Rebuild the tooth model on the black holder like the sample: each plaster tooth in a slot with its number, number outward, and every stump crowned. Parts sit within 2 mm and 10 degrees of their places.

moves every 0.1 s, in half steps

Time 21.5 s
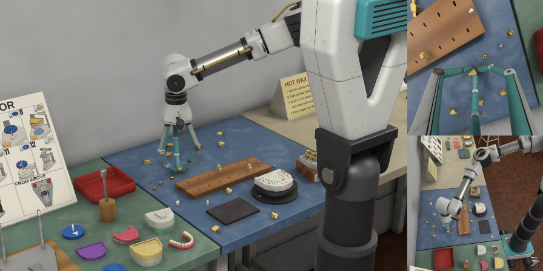C524 R480708662501600500409501541015t500486700i511507699m488507700e562600641

R494498508502548501500
R496498505502532501500
hold
hold
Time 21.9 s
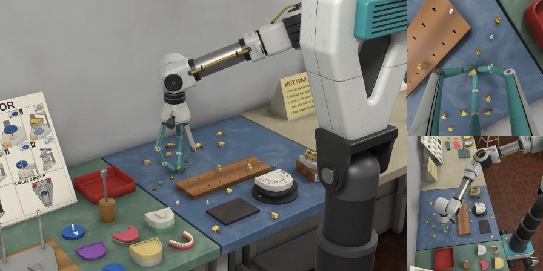C524 R479708663501600500420501560015t500486700i511507699m488507700e562601641

hold
hold
Rt500502499i500499500m502497499
Rt500501500i500499500m501499500
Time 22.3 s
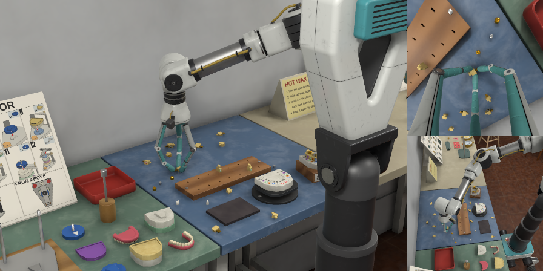C524 R479708663501600500420500560015t500486699i511507699m488507700e562601641

Rt500499500i500501500m499500500
Rt500499500i501501500m499501500
Rt500498500i502502500m498501500
Rt500497500i503502500m498501500
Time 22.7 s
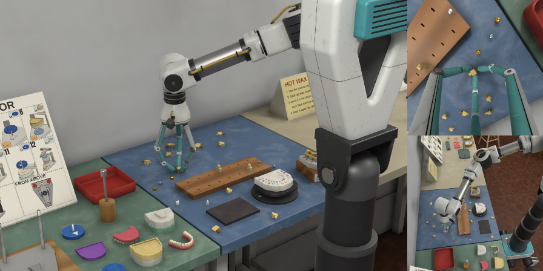C524 R479708663501600500420500560019t500483700i513508699m486509700e562601641

R500498497t500496500i504502500m496502500
hold
hold
hold
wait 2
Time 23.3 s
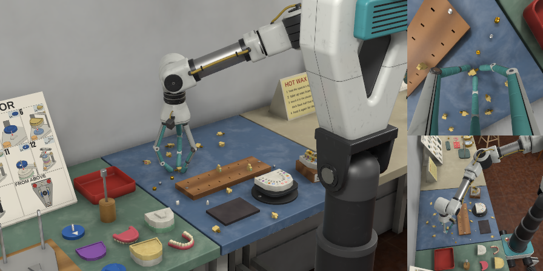C524 R479708663501600500420500560026t500480700i516510699m483510700e562601641

R501492498495518506500
R503486500492540514500e538498523
R507484500486566522500e564502535
R508484499478584526500i501500501e580508537
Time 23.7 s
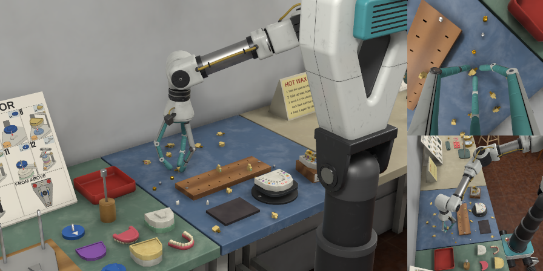C524 R479707663492600496437498577026t500480700i516510699m483510700e567601644

R510486500471594528500e588518533
R507488500464598528500e591524525
R507488500461598526500
R507490500455596524500
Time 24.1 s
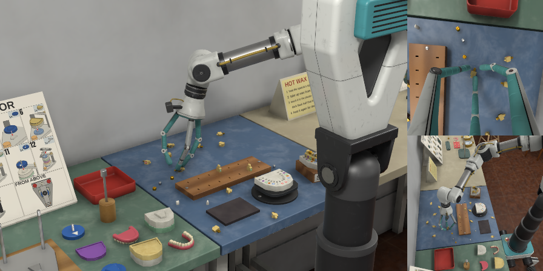C524 R479705663472595487487509599027t500480700i517510700m483510700e582604648

R507490500449594522500
R507492500446592519500
R506492502440590517500e565532496
R507492500436588515500e561530495
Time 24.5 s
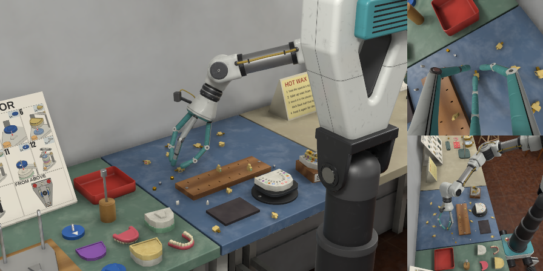C524 R479703663452585479534540585027t500480700i517510700m483510700e594610649

R506494502430584513500
R507498500428578509500
R506502499434568508500
R504504501444554505500
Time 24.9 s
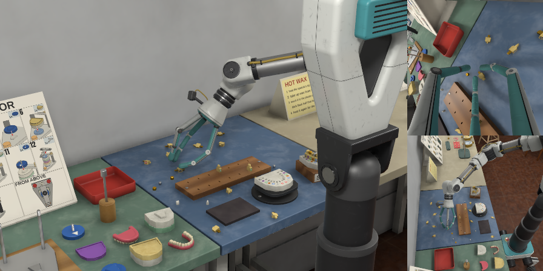C524 R479702663437572472559569542027t500480700i517510700m483510700e602615647

R502504497462534504500
R501500498
hold
hold
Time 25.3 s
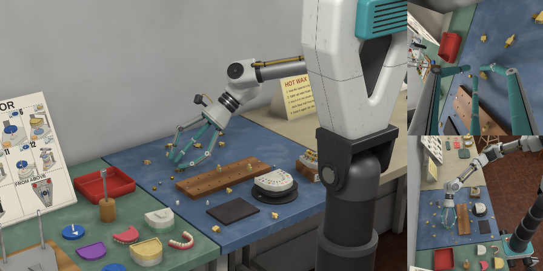C524 R479703663432567470562574526027t500480700i517510700m483510700e604618645

hold
R500498497
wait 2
R507508498500502500500
R511518498
R516524499
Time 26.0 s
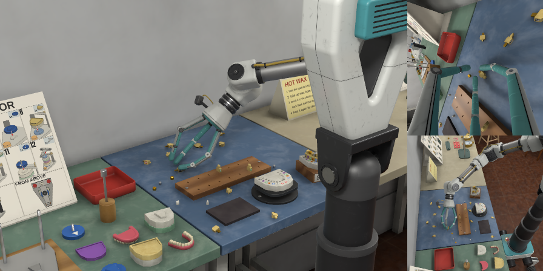C524 R479703663432567471562574526027t500480700i517510700m483510700e604618645

R514522498500502500500
R510516497
R505512496
hold
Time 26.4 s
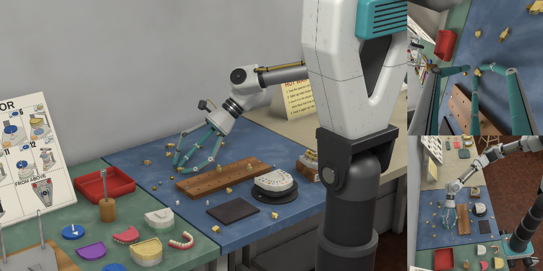C524 R481707664432567471562574525026t500480700i517508700m483509700e605620644

Ri500502500
Rm500503500
Rt500503500i497501500m503501500
Rt500505500i495500500m505500500
Rt500505500
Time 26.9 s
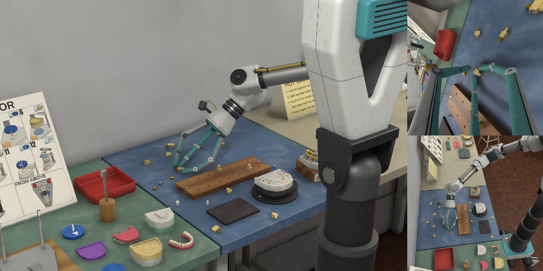C524 R481708664432567471562574525020t500483700i514507699m485507699e604620644

Rt500505500i496500501m504500501
Rt500505500i496499501m504499501
Rt500505500i500502500m500502500
Rt500505500
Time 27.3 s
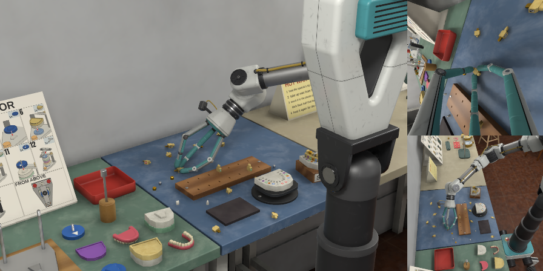C524 R482708664432567471562574525012t500490700i512505700m487505700e605620644

Rt500505500
Rt500505500
Rt500502499i497500500m503500500
Rt500505497i491497497m509497497
